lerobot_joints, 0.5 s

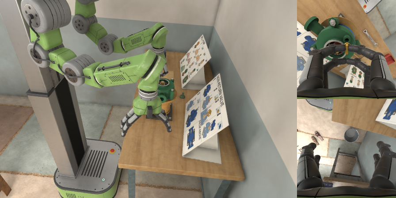R joints 24 -21 90 48 110 159 70, 446 -360 307, 0 -1 -100, 96 28 0, 126, tips 18 -82 142, 18 82 142, -18 82 142, -18 -82 142. L joints -17 -16 61 75 105 160 79, 460 101 246, 5 5 -100, -70 71 0, 1, tips 19 9 130, 18 -8 130, -18 -6 129, -18 5 129. Torso joints 830. Base. Camera 483 -854 836, -5 78 -62, 99 11 5
{"right_j1.pos": 23.7, "right_j2.pos": -21.2, "right_j3.pos": 90.2, "right_j4.pos": 48.0, "right_j5.pos": 109.6, "right_j6.pos": 159.2, "right_j7.pos": 70.2, "right_grip.pos": 100, "right_thumb_x.pos": 18.5, "right_thumb_y.pos": -82.2, "right_thumb_z.pos": 142.0, "right_index_x.pos": 18.4, "right_index_y.pos": 82.0, "right_index_z.pos": 141.8, "right_middle_x.pos": -18.4, "right_middle_y.pos": 82.3, "right_middle_z.pos": 142.2, "right_ring_x.pos": -18.4, "right_ring_y.pos": -82.2, "right_ring_z.pos": 142.0, "left_j1.pos": -16.6, "left_j2.pos": -16.4, "left_j3.pos": 60.5, "left_j4.pos": 75.2, "left_j5.pos": 105.3, "left_j6.pos": 160.0, "left_j7.pos": 78.6, "left_grip.pos": 1, "left_thumb_x.pos": 18.6, "left_thumb_y.pos": 8.9, "left_thumb_z.pos": 130.1, "left_index_x.pos": 18.4, "left_index_y.pos": -8.1, "left_index_z.pos": 130.2, "left_middle_x.pos": -18.4, "left_middle_y.pos": -5.9, "left_middle_z.pos": 129.0, "left_ring_x.pos": -18.4, "left_ring_y.pos": 5.2, "left_ring_z.pos": 129.4, "t1.pos": 830.1, "forward.pos": 0.0, "left.pos": 0.0, "turn_left.pos": 0.0}

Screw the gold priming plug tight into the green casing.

{"right_j1.pos": 23.7, "right_j2.pos": -21.2, "right_j3.pos": 89.4, "right_j4.pos": 48.7, "right_j5.pos": 109.9, "right_j6.pos": 158.8, "right_j7.pos": 70.5, "right_grip.pos": 100, "right_thumb_x.pos": 18.5, "right_thumb_y.pos": -82.7, "right_thumb_z.pos": 141.5, "right_index_x.pos": 18.4, "right_index_y.pos": 81.7, "right_index_z.pos": 141.8, "right_middle_x.pos": -18.4, "right_middle_y.pos": 82.2, "right_middle_z.pos": 142.2, "right_ring_x.pos": -18.4, "right_ring_y.pos": -82.1, "right_ring_z.pos": 142.2, "left_j1.pos": -17.1, "left_j2.pos": -15.7, "left_j3.pos": 56.3, "left_j4.pos": 77.1, "left_j5.pos": 109.8, "left_j6.pos": 155.7, "left_j7.pos": 82.9, "left_grip.pos": 0, "left_thumb_x.pos": 18.6, "left_thumb_y.pos": 2.7, "left_thumb_z.pos": 126.6, "left_index_x.pos": 18.4, "left_index_y.pos": 1.7, "left_index_z.pos": 124.9, "left_middle_x.pos": -18.4, "left_middle_y.pos": 2.1, "left_middle_z.pos": 124.7, "left_ring_x.pos": -18.4, "left_ring_y.pos": -3.6, "left_ring_z.pos": 124.3, "t1.pos": 833.0, "forward.pos": 0.1, "left.pos": 0.0, "turn_left.pos": 0.0}
